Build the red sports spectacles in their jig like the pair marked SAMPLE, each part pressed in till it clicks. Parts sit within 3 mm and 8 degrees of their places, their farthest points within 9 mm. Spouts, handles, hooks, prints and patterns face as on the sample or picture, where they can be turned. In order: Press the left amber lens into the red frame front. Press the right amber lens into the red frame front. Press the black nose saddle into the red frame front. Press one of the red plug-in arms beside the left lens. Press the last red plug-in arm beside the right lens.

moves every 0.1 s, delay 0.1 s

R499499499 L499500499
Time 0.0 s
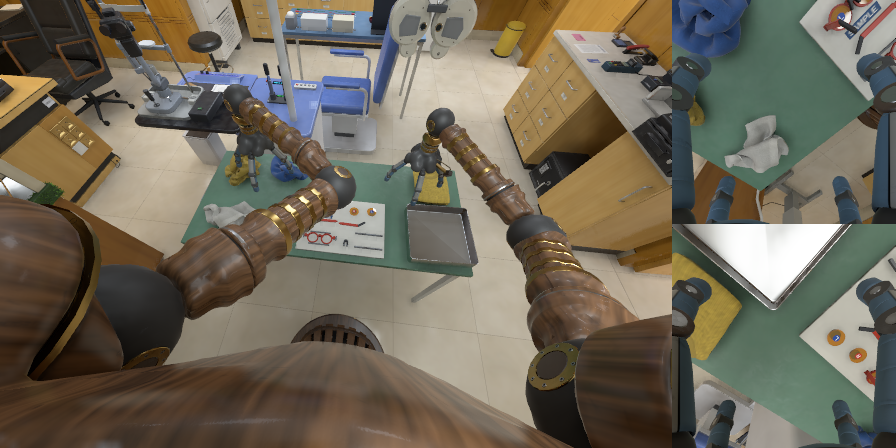C561 R576684402500600500401500515195t500390679i609500679m500609679r391500679e615621305 L421670408500600500599500485195t500610679i610500679m500390679r390500679e493610332

R495502498t500506500i494500500m500494500r506500500 L494500498
R490507497500501500500t500512500i489500500m500489500r511500500 L486499498
R481514496500505500500t500511500i489500500m500489500r511500500 L473499497500499500500
R473520495500511500500t500508500i489500500m500489500r511500500 L459500497500497500500
R465526493500518499500t500506500i489500500m500489500r511500500 L448500496500494500500
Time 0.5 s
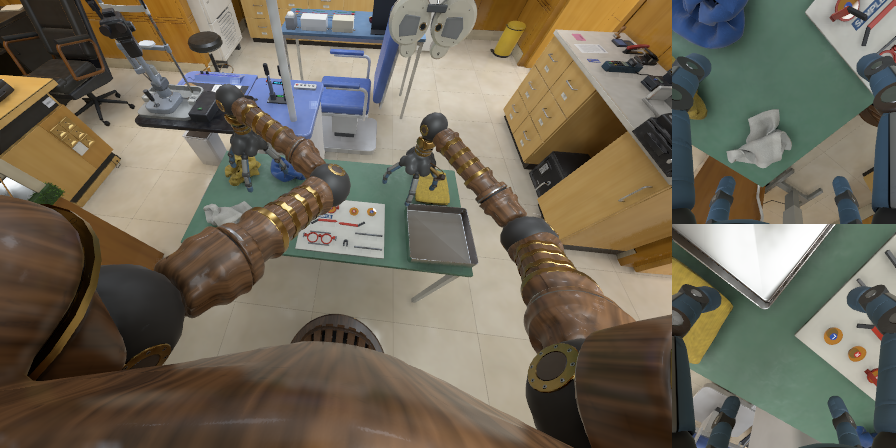C561 R571687401500600500402500518178t500401679i599500679m500599679r401500679e612624305 L415670407500600500599500486195t500610679i610500679m500390679r390500679e489610334

R460530492500525499500t500505500i489500500m500489500r511500500 L441500495501492500500e463494522
R458532492501529500500t500506500i489500500m500489500r511500500 L439500494501489500500
R459533492501529500500t500507500i489500500m500489500r511500500 L440499493500487500500
R462531492500525500500t500508500i489500500m500489500r511500500 L440498491500487500500
R466527492500519500500t500508500i489500500m500489500r511500500e475510503 L440498490501487500500e456492516
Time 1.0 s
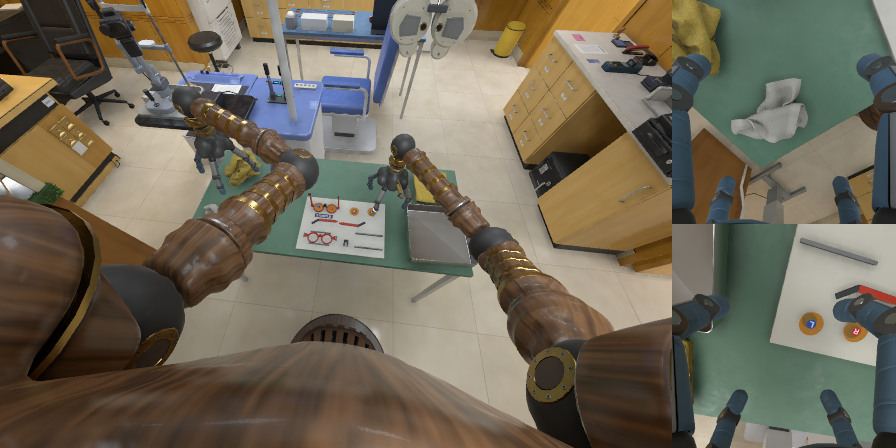C561 R549706397500600500423500564148t500413679i580500679m500580679r419500679e598635303 L382670404500600499600500506195t500610679i610500679m500390679r390500679e470608345

R474521494501512500500t500509500i489500500m500489500r511500500 L441499488501487501500e456492514
R482514496501505500500t500509500i489500500m500489500r511500500 L442499486500487501500e456492511
R491507497t500509500i488500500m500488500r512500500 L443498484500487501500
Rt500509500i488500500m500488500r512500500 L443498483501487501500
Rt500510500i488500500m500488500r512500500 L443499481501487501500
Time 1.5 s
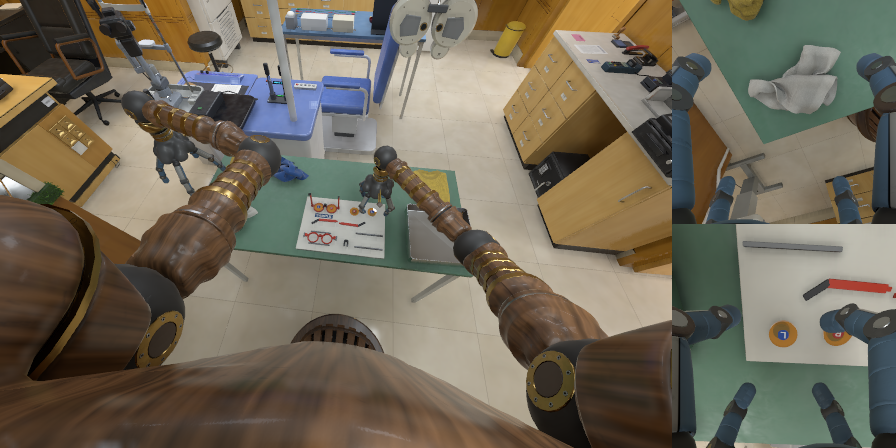C561 R538715395501600500434501575117t500427679i563500679m500563679r437500679e590639304 L349670397501600499595500530195t500610679i610500679m500390679r390500679e445604352

Rt500511500i487500500m500487500r513500500 L444498480501489501500
Rt500512500i487500500m500487500r513500500 L448498480501492501500e455492500
Rt500512500i487500500m500487500r513500500 L453499481500494501500
Rt500513499i487500499m500487499r513500499 L464498485
Rt500513499i488500499m500488499r512500499 L476498489501499501500
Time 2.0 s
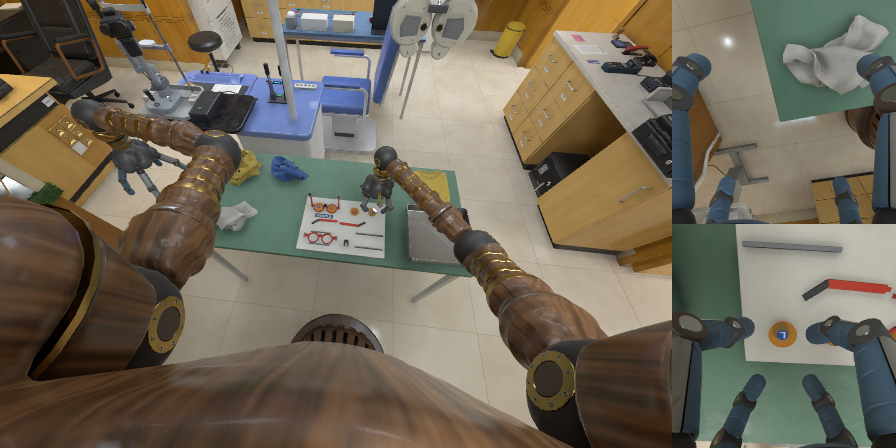C561 R539715395500600500434500575080t500445679i544500679m500544679r456500679e590640303 L320670388501600499589500546195t500610679i610500679m500390679r390500679e420600352

Rt500513500i494500500m500494500r506500500 L488498494
Rt500512500i496500500m500496500r504500500
Rt500501500
Rt500509496i483500493m500483493r517500493 L501498499500500500500
Rt500503500i499500500m500499500r501500500
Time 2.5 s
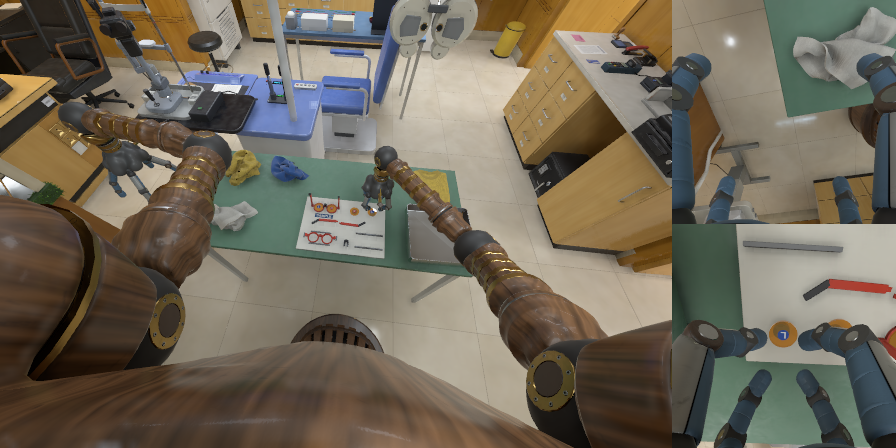C561 R539715395500600500434500575055t500460679i534500679m500534679r466500679e590640303 L316670386500600500589500546195t500610679i610500679m500390679r390500679e414600351

Ri503500501m500503501r497500501
Rt500500502i508500503m500508503r492500503
Rt500507497i490500496m500490496r510500496 L502499498
R502499498t500501500i502500501m500502501r498500501 L503498498
Ri503500501 L503497498
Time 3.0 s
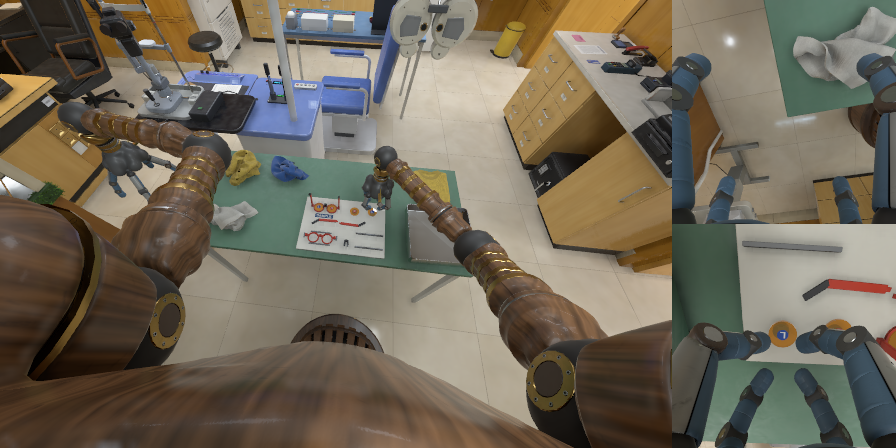C561 R539715395500600500434500575041t500468677i528500677m500528677r472500677e590640303 L316670386500600500589500546195t500610679i610500679m500390679r390500679e414600351

R501499498
Rr497500501
Rm500501500
L500499498
R501503498e498503503 L501503498e498503500
R501510498e498510503 L501510498e499510500
